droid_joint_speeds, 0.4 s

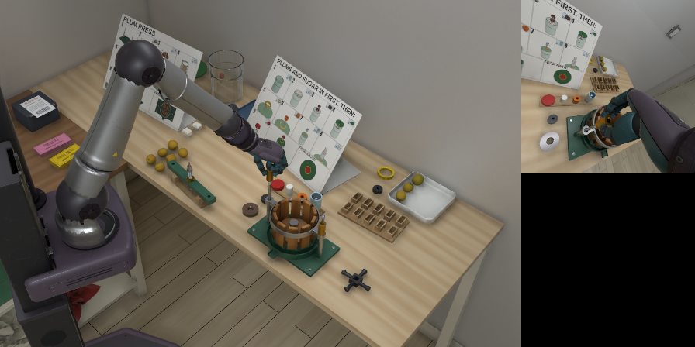R joints -5 31 8 110 99 -20 -78, 575 70 228, 3 1 -100, 96 -27 3, 12, tips 14 34 124, 23 60 125, 6 61 125, -10 43 56, -22 42 51. Torso joints 746. Base. Camera 7 -1048 1391, 32 66 -68, 90 -43 1

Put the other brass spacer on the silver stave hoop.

[-0.06, 0.10, -0.07, 0.00, -0.30, 0.03, 0.33, 1.00, 0.000, 0.000, 0.000, 0.000, 0.000, 0.000, 0.000, 0.000, 0.000, 0.000, 0.000, 0.000, 0.000, 0.000, 0.000, 0.000, 0.000, 0.000, 0.000]
